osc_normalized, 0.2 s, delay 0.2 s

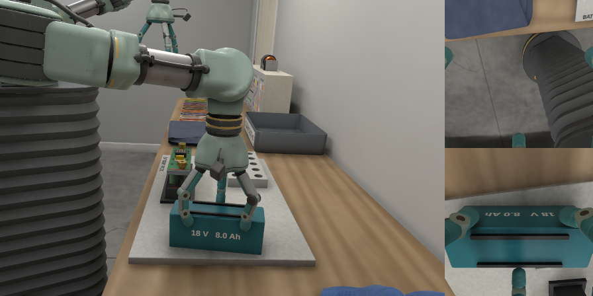R 323 -597 84, 0 0 -100, -47 88 0, 95, tips 0 -55 146, 48 28 147, -48 28 147. L 440 103 330, 0 0 -100, 0 -100 0, 142, tips 0 82 147, 71 -41 147, -71 -41 147. Base. Camera 60 -1074 379, 46 83 -30, 88 -47 6

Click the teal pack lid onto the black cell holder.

[-0.001, 0.002, -0.022, 0.000, 0.000, 0.000, -0.33, 0.000, 0.000, 0.000, 0.000, 0.000, 0.000, 0.000, 0.000, 0.000, 0.000, 0.000, 0.000, 0.000, 0.000, 0.000, -1.00, 0.000, 0.000, 0.000, 0.000, 0.000, 0.000, 0.000, 0.000, 0.000, 0.000, 0.000, 0.000]
